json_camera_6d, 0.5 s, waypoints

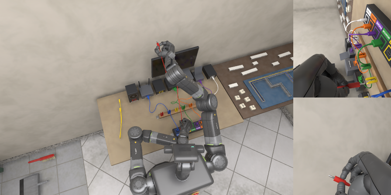R 59 -278 1033, -73 -48 49, 67 -67 33, 0, tips 18 35 106, 19 55 108, 7 45 64, -10 42 57, -22 41 52. L 253 168 1381, -33 -41 85, -86 51 -9, 0, tips 14 -36 125, 17 -51 125, 7 -45 63, -10 -42 56, -22 -42 51. Base. Camera 1461, -4 -48 -88
{"right": {"position": [0.059, -0.278, 1.033], "rotation": [-0.169, -0.568, -0.805, 0.667, -0.667, 0.331], "gripper": 0.000, "thumb": [0.018, 0.035, 0.106], "index": [0.019, 0.055, 0.108], "middle": [0.007, 0.045, 0.064], "ring": [-0.010, 0.042, 0.057], "little": [-0.022, 0.041, 0.052]}, "left": {"position": [0.253, 0.168, 1.381], "rotation": [0.393, 0.760, 0.517, -0.858, 0.505, -0.090], "gripper": 0.000, "thumb": [0.014, -0.036, 0.125], "index": [0.017, -0.051, 0.125], "middle": [0.007, -0.045, 0.063], "ring": [-0.010, -0.042, 0.056], "little": [-0.022, -0.042, 0.051]}, "base": [0.000, 0.000, 0.000]}

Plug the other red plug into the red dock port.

{"right": {"position": [0.059, -0.252, 1.096], "rotation": [-0.171, -0.570, -0.803, 0.667, -0.667, 0.332], "gripper": 0.000, "thumb": [0.019, 0.039, 0.105], "index": [0.020, 0.051, 0.105], "middle": [0.007, 0.045, 0.064], "ring": [-0.010, 0.043, 0.057], "little": [-0.021, 0.041, 0.052]}, "left": {"position": [0.276, 0.219, 1.432], "rotation": [0.390, 0.769, 0.507, -0.877, 0.478, -0.052], "gripper": 0.000, "thumb": [0.016, -0.045, 0.122], "index": [0.018, -0.043, 0.122], "middle": [0.007, -0.045, 0.063], "ring": [-0.010, -0.043, 0.057], "little": [-0.021, -0.041, 0.052]}, "base": [0.000, 0.000, 0.000]}
